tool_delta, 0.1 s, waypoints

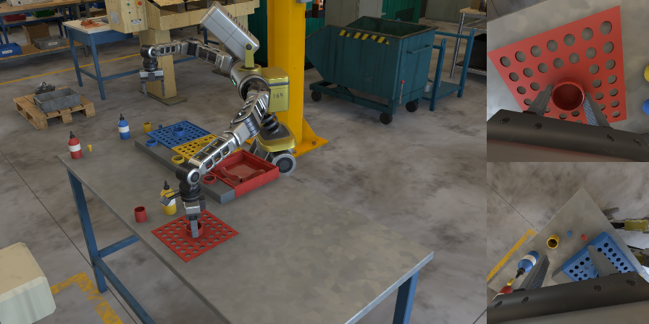R -463 714 2066, 1 100 0, 99 -1 16, 75. L -198 883 1191, 0 100 0, -18 0 98, 57. Base. Camera 904, -2 47 88, 100 4 0

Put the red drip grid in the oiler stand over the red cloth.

R500500500500500500501 L500500499500500500490 B500500500
